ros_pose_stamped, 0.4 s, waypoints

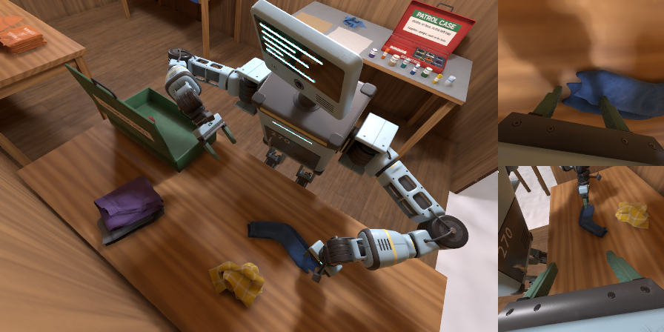R 326 -179 249, -1 77 -64, 100 -1 -3, 91. L 401 321 22, -3 -8 -100, -29 -95 8, 69. Base. Camera 785 160 941, -53 -26 -81, -57 81 11
right_pose: {position: {x: 0.3255, y: -0.1792, z: 0.2487}, orientation: {x: -0.648, y: -0.632, z: -0.292, w: 0.308}}
right_gripper: {position: 0.0912}
left_pose: {position: {x: 0.4007, y: 0.3205, z: 0.0220}, orientation: {x: 0.988, y: -0.149, z: -0.009, w: 0.041}}
left_gripper: {position: 0.0691}
base: {forward: 0.0000, left: 0.0000, turn_left: 0.000}

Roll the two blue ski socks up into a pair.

right_pose: {position: {x: 0.3255, y: -0.1795, z: 0.2488}, orientation: {x: -0.648, y: -0.632, z: -0.292, w: 0.308}}
left_pose: {position: {x: 0.4007, y: 0.3194, z: 0.0137}, orientation: {x: 0.988, y: -0.148, z: -0.008, w: 0.042}}
base: {forward: -0.0001, left: -0.0001, turn_left: 0.000}
